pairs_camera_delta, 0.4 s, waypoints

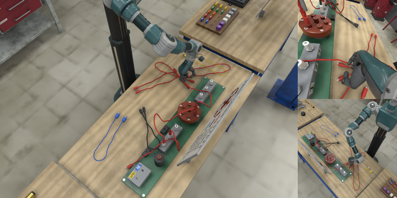R 254 -123 1636, 36 65 67, -86 51 -3, 13, tips 17 27 106, 17 66 108, 6 44 74, -10 40 66, -22 39 59. Base. Camera 2181, -5 -53 -85

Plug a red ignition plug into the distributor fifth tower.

position x=-2 y=+28 z=+31 rotation rx=-1.0 ry=-2.9 rz=+2.5 grip=+1 index index_x=+0 index_y=+1 index_z=+0 middle middle_x=+0 middle_y=+0 middle_z=+0 ring ring_x=+0 ring_y=+0 ring_z=+0 little little_x=+0 little_y=+0 little_z=+0 | base forward=+0 left=+0 turn_left=+0.0
